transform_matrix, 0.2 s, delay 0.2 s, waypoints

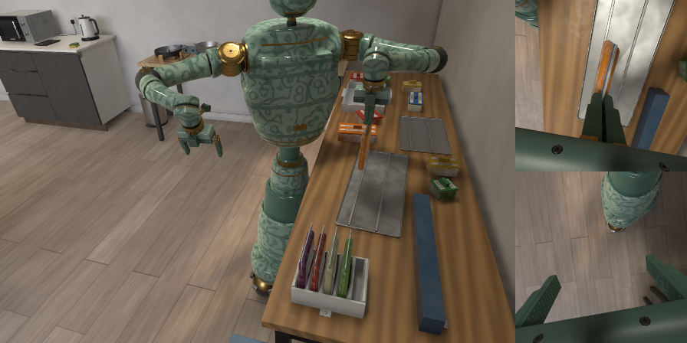R 293 -397 1095, -31 14 -94, 42 91 0, 110. L 349 185 1148, 1 0 -100, 58 81 0, 2. Base. Camera 1369 -405 1702, -82 15 -55, 21 98 -6
right matrix: -0.851 0.423 -0.312 0.293 0.398 0.906 0.144 -0.397 0.344 -0.001 -0.939 1.095; gripper: 0.110
left matrix: -0.814 0.581 0.007 0.349 0.581 0.814 -0.002 0.185 -0.007 0.002 -1.000 1.148; gripper: 0.002
base: 0.000 0.000 0.000

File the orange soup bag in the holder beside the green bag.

right matrix: -0.854 0.420 -0.309 0.294 0.393 0.908 0.146 -0.397 0.342 0.003 -0.940 1.094
left matrix: -0.814 0.581 0.007 0.351 0.581 0.814 -0.002 0.183 -0.007 0.002 -1.000 1.149; gripper: 0.000
base: 0.062 -0.038 -0.002
